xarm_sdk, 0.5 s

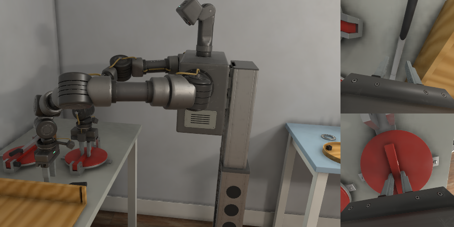R 552 37 41, 0 0 -100, -100 0 0, 19. L 598 280 56, 0 -1 -100, -8 100 -1, 44. Base. Camera 48 1264 688, 10 -94 -33, -99 -11 4
right.set_servo_cartesian([552.0, 36.7, 40.9, -179.8, 0.2, -89.8])
right.set_gripper_position(149)
left.set_servo_cartesian([598.2, 280.3, 55.6, -179.6, 0.2, -175.3])
left.set_gripper_position(343)
base.move(0.0, 0.0, 0.0)

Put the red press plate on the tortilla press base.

right.set_servo_cartesian([551.8, 36.8, 42.5, -179.8, 0.4, -89.9])
right.set_gripper_position(0)
left.set_servo_cartesian([597.6, 280.6, 17.0, -180.1, -0.1, -174.8])
